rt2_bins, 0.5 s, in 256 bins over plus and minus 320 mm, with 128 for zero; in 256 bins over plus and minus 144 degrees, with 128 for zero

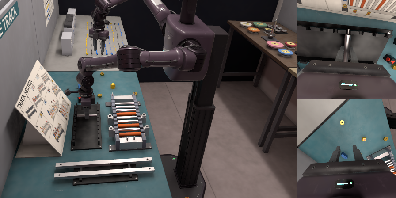R 474 -314 218, 0 0 -100, -86 50 0, 40. L 546 101 30, 0 0 -100, 0 -100 0, 17. Base. Camera 499 1299 898, -18 -82 -53, -98 17 8

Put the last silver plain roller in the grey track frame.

0 128 128 128 128 128 128 163 125 127 139 128 128 128 255 128 128 128
